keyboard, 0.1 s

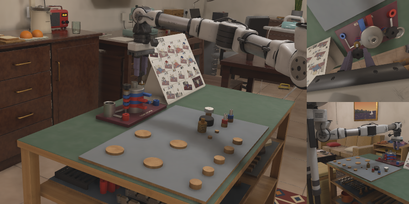R -33 337 1432, 0 100 0, -65 0 -76, 32. Base. Camera 497, 2 31 95, 100 -6 0

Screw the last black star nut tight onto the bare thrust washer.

> x31
